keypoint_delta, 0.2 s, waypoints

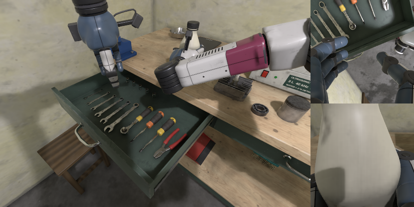R 140 240 567, 42 6 90, 90 1 -43, 12, tips 0 -20 142, 23 10 143, 0 10 143, -23 10 143. L -110 210 343, 6 100 7, 31 5 -95, 46, tips 0 33 144, 23 -31 147, 0 -31 146, -23 -31 146. Camera 1282, 0 67 74, 100 0 0

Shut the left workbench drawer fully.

R538488528535499484512499490t500519492i500495499m500495499r500494498 L477526473508498509499499496t500500500i500500500m500500500r500500500
